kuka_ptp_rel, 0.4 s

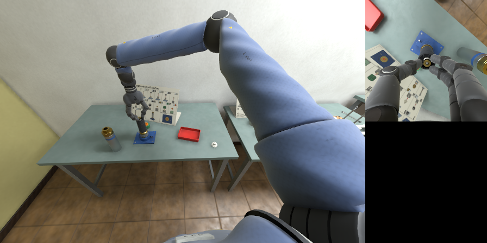R joints 109 10 -109 87 -76 19 60, 808 73 214, 0 -1 -100, -28 96 -1, 17, tips 0 -21 177, 15 19 178, -15 19 178. Torso joints 644. Base. Head -16 41. Camera 139 -26 707, 72 -21 -66, -28 -96 0

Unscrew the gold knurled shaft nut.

PTP_REL {A1 -3.01, A2 1.07, A3 4.99, A4 -0.49, A5 -4.29, A6 -2.90, A7 41.29}
GRIP(17.0)
SET_torso({t1 -1.4})
